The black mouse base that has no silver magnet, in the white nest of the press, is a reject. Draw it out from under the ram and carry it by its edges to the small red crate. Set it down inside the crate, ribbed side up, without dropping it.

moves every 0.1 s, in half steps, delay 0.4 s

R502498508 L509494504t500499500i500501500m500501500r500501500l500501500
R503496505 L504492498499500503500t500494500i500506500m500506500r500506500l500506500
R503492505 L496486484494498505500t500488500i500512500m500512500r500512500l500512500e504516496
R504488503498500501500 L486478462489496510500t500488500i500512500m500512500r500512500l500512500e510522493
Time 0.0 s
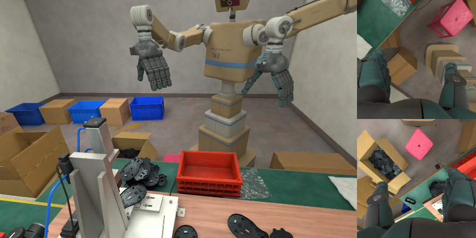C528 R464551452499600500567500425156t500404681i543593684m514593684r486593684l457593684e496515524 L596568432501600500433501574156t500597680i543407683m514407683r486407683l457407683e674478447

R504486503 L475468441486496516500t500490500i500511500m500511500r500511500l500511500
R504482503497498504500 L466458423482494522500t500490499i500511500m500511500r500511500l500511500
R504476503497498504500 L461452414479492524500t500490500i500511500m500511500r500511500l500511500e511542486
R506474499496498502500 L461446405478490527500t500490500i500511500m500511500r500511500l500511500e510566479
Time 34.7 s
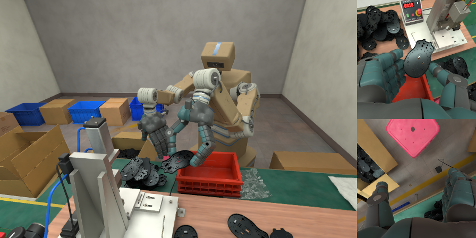C528 R463630430500600498573498432156t500404681i543593684m514593684r486593684l457593684e491589506 L503591360468579447410494544065t500546680i543455683m514455683r486455683l457455683e570602420

R505462513e516428505 L503462505498500501500e499468512
R507444514497500504500e519420506 L503456505e498462514
R510424515496500504500e518420509 L502452504e496454515
R511408517494498505500e516422510 L501444502e496446515
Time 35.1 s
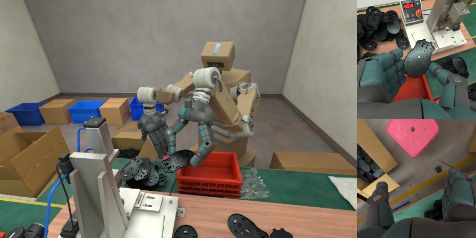C528 R463629430500600498573498432156t500404681i543593684m514593684r486593684l457593684e491588507 L503589360468579447410494544065t500546680i543455683m514455683r486455683l457455683e570601420

R512408519494500505500e514422511 L500444504e496446515
R512416519496500504500e516420510 L500448504e496448515
R511426517497500504500e518422509 L501456502e498454514
R508434516497500504500e515430508 L501460502498500501500e499460512
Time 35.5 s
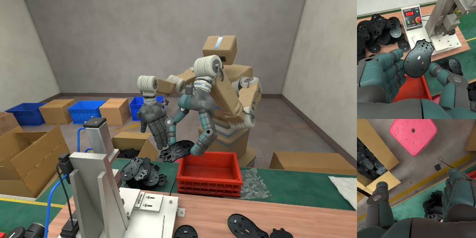C528 R464614431498600496573499432156t500404681i543593684m514593684r486593684l457593684e494574508 L503579360468578447411494544065t500546680i543455683m514455683r486455683l457455683e570591422

R508438516497500504500e513438509 L500462504e499460512
R509434518496500504500e513434509 L500456504e497454513
R511428517e516428510 L500452504e498448514
R513426518496500504500e518424509 L502452504e497448513
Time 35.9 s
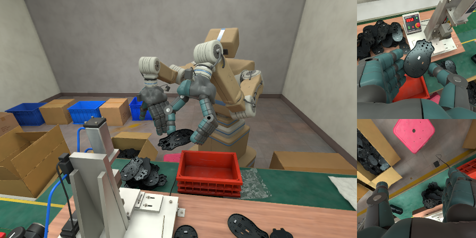C528 R465596432494600493574499432156t500404681i543593684m514593684r486593684l457593684e497559510 L503568360468578447410494544065t500546680i543455683m514455683r486455683l457455683e570579425

R511428517e518426509 L502454504e497448513
R511436517497500504500e515432508 L502458504e497452513
R509432518497500504500e516430510 L500456504e497448513
R511430517496500502500e516430510 L500452504e496446513
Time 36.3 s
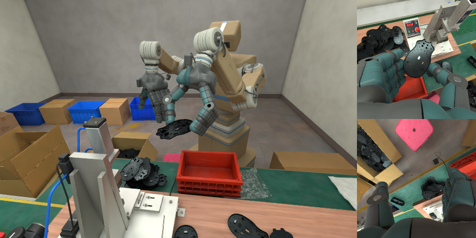C528 R466581433492599491574500432156t500404681i543593684m514593684r486593684l457593684e499547513 L503559360468578446411494544065t500546680i543455683m514455683r486455683l457455683e571569427

R512432519496500502500e513432509 L500454504e496446513
R510436520497500504500e515434508 L502456504e497446513
R509436518497500504500e515432508 L501456502500500500500e497446513
R511432517497500504500e515430508 L502454504e495444512
